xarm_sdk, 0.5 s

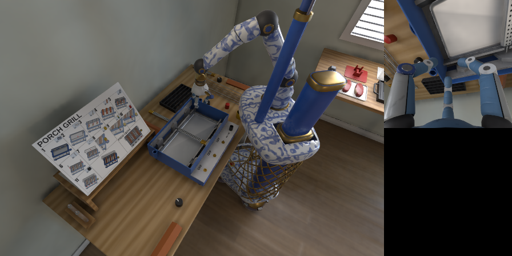R 145 429 175, 6 -3 -100, 6 100 -3, 46, tips 0 -31 147, 26 15 147, -26 16 147. Base. Camera -705 684 1020, 61 -16 -77, -21 -98 3
arm.set_servo_cartesian([145.2, 429.1, 174.8, -178.3, 3.6, 176.9])
arm.set_gripper_position(273)
arm.move_thumb(0.0, -31.3, 146.8)
arm.move_index(26.4, 15.3, 146.6)
arm.move_middle(-26.3, 15.7, 146.8)
base.move(0.0, 0.0, 0.0)

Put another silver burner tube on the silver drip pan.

arm.set_servo_cartesian([283.3, 378.4, 164.7, -180.6, 3.2, 140.7])
arm.set_gripper_position(276)
arm.move_thumb(0.0, -32.0, 146.9)
arm.move_index(26.4, 15.2, 146.5)
arm.move_middle(-26.6, 15.8, 146.9)
base.move(0.2, -0.1, 0.0)
